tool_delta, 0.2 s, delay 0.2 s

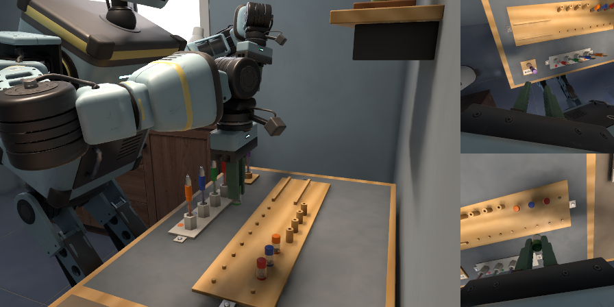R 5 269 633, 0 100 -1, -40 -1 -91, 17. L 62 132 1097, -10 97 -23, -72 -23 -66, 26. Base. Camera 414, -1 30 96, 100 2 0

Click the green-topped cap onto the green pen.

R444423471500499500483 L500500500
